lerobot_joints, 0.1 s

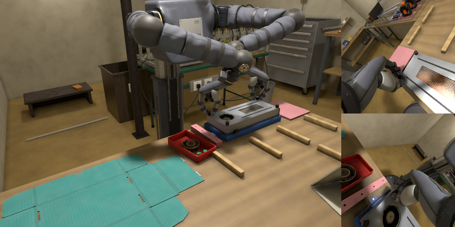R joints 94 24 -112 95 118 -96 -137, 409 -134 75, 0 0 -100, -92 -39 0, 13, tips 15 32 124, 23 60 125, 6 61 125, -10 40 66, -22 39 59. L joints 89 23 -108 121 67 -110 160, 416 122 73, 0 0 -100, -49 -87 0, 12, tips 15 -33 124, 23 -60 126, 6 -60 125, -10 -40 66, -21 -39 60. Torso joints 718. Base. Camera 1061 -686 468, -78 46 -43, 53 85 -4
{"right_j1.pos": 93.5, "right_j2.pos": 24.3, "right_j3.pos": -112.0, "right_j4.pos": 94.6, "right_j5.pos": 117.7, "right_j6.pos": -95.9, "right_j7.pos": -136.9, "right_grip.pos": 14, "right_thumb_x.pos": 15.4, "right_thumb_y.pos": 32.2, "right_thumb_z.pos": 124.0, "right_index_x.pos": 23.3, "right_index_y.pos": 59.6, "right_index_z.pos": 125.3, "right_middle_x.pos": 6.0, "right_middle_y.pos": 60.9, "right_middle_z.pos": 124.8, "right_ring_x.pos": -9.7, "right_ring_y.pos": 40.2, "right_ring_z.pos": 65.7, "right_little_x.pos": -21.7, "right_little_y.pos": 39.0, "right_little_z.pos": 59.3, "left_j1.pos": 88.7, "left_j2.pos": 22.6, "left_j3.pos": -108.3, "left_j4.pos": 120.6, "left_j5.pos": 66.8, "left_j6.pos": -109.6, "left_j7.pos": 159.9, "left_grip.pos": 13, "left_thumb_x.pos": 15.1, "left_thumb_y.pos": -33.1, "left_thumb_z.pos": 124.2, "left_index_x.pos": 23.4, "left_index_y.pos": -60.0, "left_index_z.pos": 125.6, "left_middle_x.pos": 5.8, "left_middle_y.pos": -60.4, "left_middle_z.pos": 125.1, "left_ring_x.pos": -9.8, "left_ring_y.pos": -40.4, "left_ring_z.pos": 66.1, "left_little_x.pos": -21.5, "left_little_y.pos": -39.0, "left_little_z.pos": 59.5, "t1.pos": 717.5, "forward.pos": 0.0, "left.pos": 0.0, "turn_left.pos": 0.0}

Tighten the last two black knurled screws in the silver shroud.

{"right_j1.pos": 93.5, "right_j2.pos": 24.3, "right_j3.pos": -112.0, "right_j4.pos": 94.6, "right_j5.pos": 117.7, "right_j6.pos": -95.9, "right_j7.pos": -136.9, "right_grip.pos": 7, "right_thumb_x.pos": 15.4, "right_thumb_y.pos": 35.2, "right_thumb_z.pos": 124.0, "right_index_x.pos": 23.4, "right_index_y.pos": 54.6, "right_index_z.pos": 125.3, "right_middle_x.pos": 6.0, "right_middle_y.pos": 56.9, "right_middle_z.pos": 124.8, "right_ring_x.pos": -9.8, "right_ring_y.pos": 40.4, "right_ring_z.pos": 65.6, "right_little_x.pos": -21.5, "right_little_y.pos": 39.1, "right_little_z.pos": 59.4, "left_j1.pos": 88.7, "left_j2.pos": 22.6, "left_j3.pos": -108.3, "left_j4.pos": 120.6, "left_j5.pos": 66.8, "left_j6.pos": -109.6, "left_j7.pos": 159.9, "left_grip.pos": 5, "left_thumb_x.pos": 15.1, "left_thumb_y.pos": -37.1, "left_thumb_z.pos": 124.3, "left_index_x.pos": 23.5, "left_index_y.pos": -55.5, "left_index_z.pos": 125.6, "left_middle_x.pos": 5.8, "left_middle_y.pos": -56.4, "left_middle_z.pos": 125.1, "left_ring_x.pos": -9.8, "left_ring_y.pos": -40.4, "left_ring_z.pos": 66.2, "left_little_x.pos": -21.3, "left_little_y.pos": -39.0, "left_little_z.pos": 58.9, "t1.pos": 717.5, "forward.pos": 0.0, "left.pos": 0.0, "turn_left.pos": 0.0}
